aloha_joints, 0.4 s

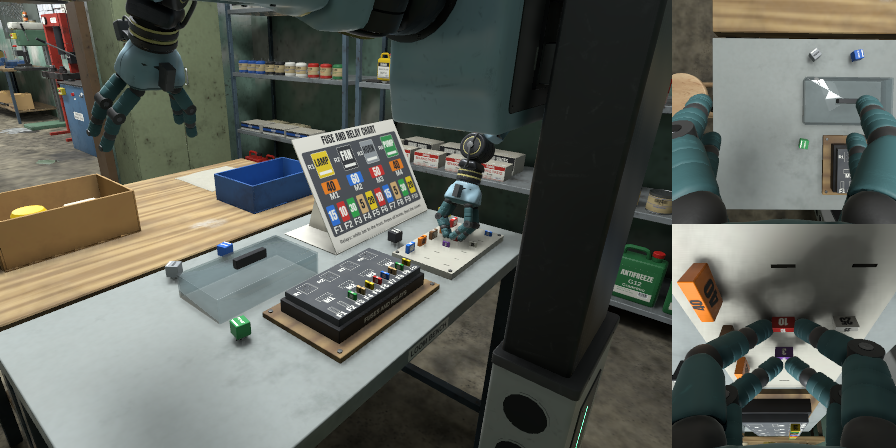R joints 33 85 -94 104 -77 27 -2, 241 -355 39, 0 37 -93, -100 0 0, 15, tips 18 -16 130, 19 15 130, -19 8 129, -19 -9 129. L joints 113 86 -110 136 -108 74 -37, 436 294 368, 45 0 -89, 0 -100 0, 112, tips 19 66 131, 19 -66 131, -19 -66 131, -19 66 131. Torso joints 861. Base. Camera -220 600 491, 62 -69 -38, -74 -67 0
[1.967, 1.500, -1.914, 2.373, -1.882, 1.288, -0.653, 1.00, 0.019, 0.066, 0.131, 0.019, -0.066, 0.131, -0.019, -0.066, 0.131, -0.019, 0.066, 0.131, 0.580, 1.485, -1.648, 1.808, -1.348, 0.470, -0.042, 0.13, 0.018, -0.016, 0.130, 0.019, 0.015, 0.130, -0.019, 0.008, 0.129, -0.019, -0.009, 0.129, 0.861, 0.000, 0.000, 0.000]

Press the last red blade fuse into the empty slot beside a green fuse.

[1.967, 1.502, -1.914, 2.374, -1.883, 1.288, -0.654, 1.00, 0.019, 0.066, 0.131, 0.019, -0.066, 0.131, -0.019, -0.066, 0.131, -0.019, 0.066, 0.131, 0.598, 1.563, -1.628, 1.901, -1.385, 0.504, 0.007, 0.00, 0.019, 0.020, 0.106, 0.019, -0.033, 0.087, -0.019, -0.034, 0.089, -0.019, 0.034, 0.089, 0.861, 0.000, 0.000, 0.000]
